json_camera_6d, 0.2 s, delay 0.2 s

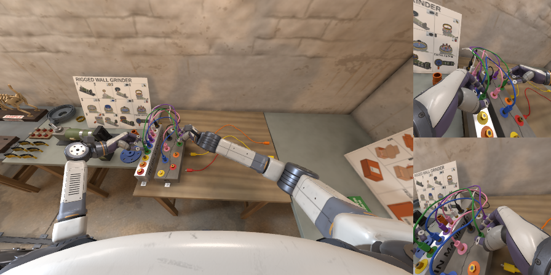R -140 0 699, -77 36 52, 4 -79 61, 7, tips 15 30 125, 15 63 125, 7 42 72, -10 41 63, -22 40 57. L -301 38 645, 83 36 43, -4 80 -59, 8, tips 15 -31 124, 15 -63 126, 7 -43 71, -10 -41 63, -22 -40 57. Base. Head 0 52. Camera 655, 0 -62 -78
{"right": {"position": [-0.140, 0.000, 0.699], "rotation": [-0.634, -0.491, -0.598, 0.039, -0.792, 0.609], "gripper": 0.007, "thumb": [0.015, 0.030, 0.125], "index": [0.015, 0.063, 0.125], "middle": [0.007, 0.042, 0.072], "ring": [-0.010, 0.041, 0.063], "little": [-0.022, 0.040, 0.057]}, "left": {"position": [-0.301, 0.038, 0.645], "rotation": [0.556, -0.475, -0.682, -0.038, 0.805, -0.592], "gripper": 0.008, "thumb": [0.015, -0.031, 0.124], "index": [0.015, -0.063, 0.126], "middle": [0.007, -0.043, 0.071], "ring": [-0.010, -0.041, 0.063], "little": [-0.022, -0.040, 0.057]}, "base": [0.000, 0.000, 0.000], "head": [0.000, 0.901]}

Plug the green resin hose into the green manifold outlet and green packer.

{"right": {"position": [-0.139, 0.000, 0.700], "rotation": [-0.634, -0.491, -0.598, 0.039, -0.792, 0.609], "gripper": 0.000, "thumb": [0.015, 0.040, 0.125], "index": [0.016, 0.054, 0.126], "middle": [0.006, 0.043, 0.074], "ring": [-0.010, 0.040, 0.066], "little": [-0.021, 0.040, 0.059]}, "left": {"position": [-0.302, 0.036, 0.647], "rotation": [0.556, -0.475, -0.682, -0.038, 0.805, -0.592], "gripper": 0.000, "thumb": [0.015, -0.036, 0.124], "index": [0.016, -0.057, 0.126], "middle": [0.007, -0.043, 0.073], "ring": [-0.010, -0.040, 0.066], "little": [-0.021, -0.039, 0.060]}, "base": [0.000, 0.000, 0.000], "head": [-0.002, 0.900]}
